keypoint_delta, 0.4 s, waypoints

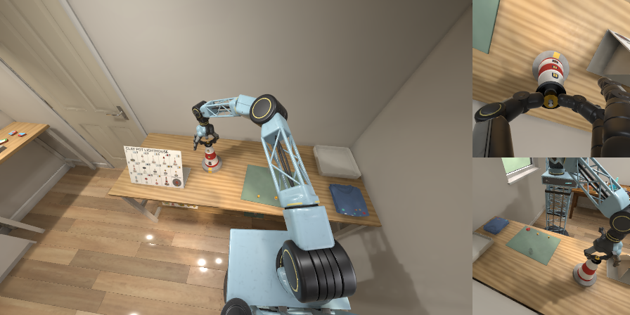R -202 819 789, 0 100 -1, -98 0 -18, 21, tips 0 -24 157, 30 95 176, 0 20 160, -30 94 176. Camera 1085, 0 78 63, 100 0 0

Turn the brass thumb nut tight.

R500500499486499485516500516t500505498i500500500m500492496r500500500
